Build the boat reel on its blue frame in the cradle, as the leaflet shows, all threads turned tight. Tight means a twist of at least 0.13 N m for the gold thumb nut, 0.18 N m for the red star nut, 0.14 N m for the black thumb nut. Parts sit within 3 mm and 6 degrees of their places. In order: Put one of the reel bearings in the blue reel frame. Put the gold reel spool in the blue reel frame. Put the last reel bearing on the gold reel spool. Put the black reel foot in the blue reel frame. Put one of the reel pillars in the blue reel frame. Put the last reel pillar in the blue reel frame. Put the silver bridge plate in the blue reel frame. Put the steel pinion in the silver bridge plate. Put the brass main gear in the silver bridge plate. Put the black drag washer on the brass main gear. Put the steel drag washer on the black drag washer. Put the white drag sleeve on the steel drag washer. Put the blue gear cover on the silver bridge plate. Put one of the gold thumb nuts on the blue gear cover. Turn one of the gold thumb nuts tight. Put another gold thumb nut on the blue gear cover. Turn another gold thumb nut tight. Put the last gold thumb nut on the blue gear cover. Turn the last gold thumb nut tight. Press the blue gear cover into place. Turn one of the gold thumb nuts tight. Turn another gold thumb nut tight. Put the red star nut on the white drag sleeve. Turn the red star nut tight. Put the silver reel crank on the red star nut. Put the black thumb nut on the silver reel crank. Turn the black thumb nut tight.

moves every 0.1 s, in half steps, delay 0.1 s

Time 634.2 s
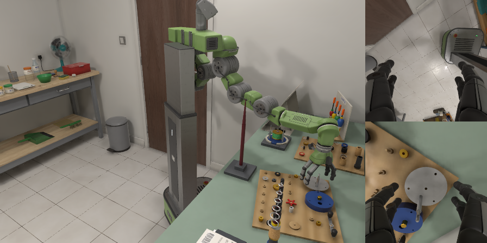C524 R647689504500600500598500522112t519436647i518564647m482564647r482436647e598622563 L480671767500600500538500408126t518574647i518426647m482426647r482574647e518632705

R498524500
R498514502t500505500i500497500m500497500r500503500
Rt500510500i500492500m500492500r500508500
Rt500511500i500488500m500488500r500512500
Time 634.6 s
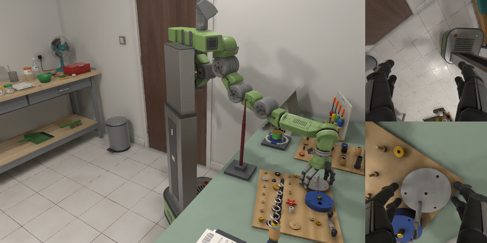C524 R647694504500600500598500522109t519438647i518563647m482563647r482437647e598623563 L480671767500600500538500408126t518574647i518426647m482426647r482574647e518632705

Rt500502501i500496501m500496501r500504501
Rt500506501i500489502m500490502r500510502
Rt500513501i500479502m500479502r500521502
R498498500t500518501i500474501m500474501r500526501
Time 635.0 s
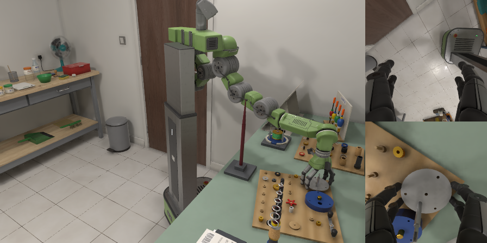C524 R647694504500600500598500522097t519443647i518557647m482557647r482443647e598623563 L480671767500600500538500408126t518574647i518426647m482426647r482574647e518632705

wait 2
Rt499516500
hold
R498496502
R498482502
R498464502500498500500
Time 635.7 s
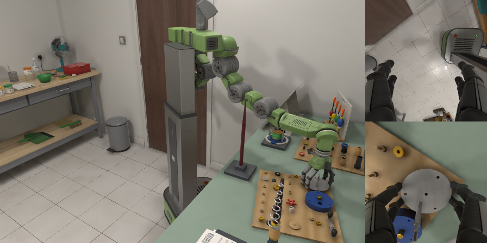C524 R647694504500600500598500522095t519445647i518556647m482557648r482444648e598623564 L480671767500600500538500408126t518574647i518426647m482426647r482574647e518632705

R498452500500488500500
R498452500500472500500
R498460502500446500500
R498468502500422500500
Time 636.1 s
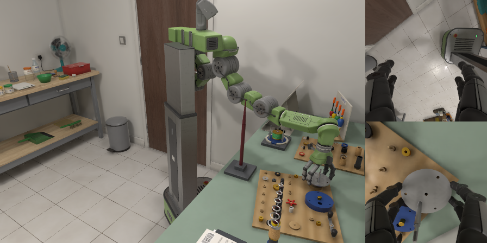C524 R647685504500600500594500535095t519445647i518556647m482557648r482444648e598621564 L480671767500600500538500408126t518574647i518426647m482426647r482574647e518632705

R498474502500406500500
R498476500500400500500
R498478502500398500500
R498476500500398500500
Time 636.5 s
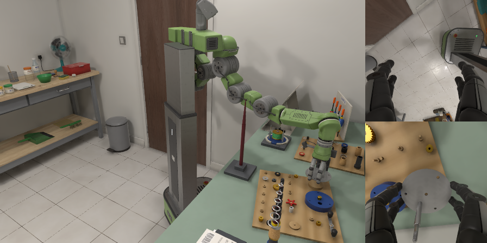C524 R647681504500600500559500581095t519445647i518556647m482557648r482444648e598621564 L480671767500600500538500408126t518574647i518426647m482426647r482574647e518632705

R498476502500396500500
R498476500498396500500
R498478502498396500500
R498478502500398500500
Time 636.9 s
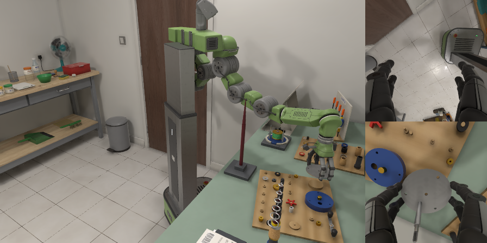C524 R647677504500600500488500599095t519445647i518556647m482557648r482444648e598622564 L480671767500600500538500408126t518574647i518426647m482426647r482574647e518632705

R498478502500402500500
R498482500500412500500
R498494502500434500500
R498504500500456500500
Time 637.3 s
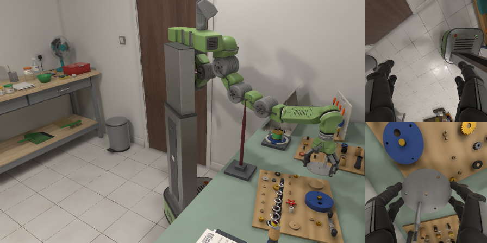C524 R647673504500600500427500568095t519445647i518556647m482557648r482444648e598622563 L480671767500600500538500408126t518574647i518426647m482426647r482574647e518632705

R498506502500480500500
R498500502500494500500
hold
hold
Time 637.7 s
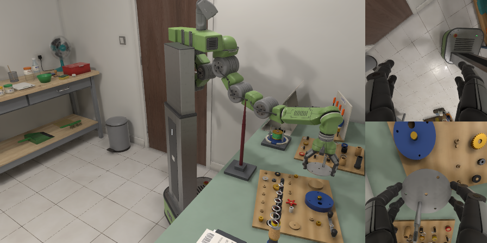C524 R647674504500600500415500552095t519445647i518556647m482557648r482444648e598623563 L480671767500600500538500408126t518574647i518426647m482426647r482574647e518632705

hold
B501507501
B503518503
B505532505
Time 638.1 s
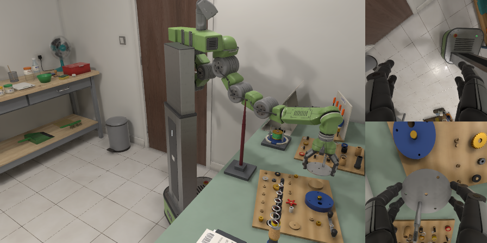C524 R647675505500600500415500552095t519445647i518556647m482557648r482444648e598622564 L479670768500600500539501408126t518574647i518426647m482426647r482574647e517632706

B507545506
B508555507
B509561509
R496496502 B509564510
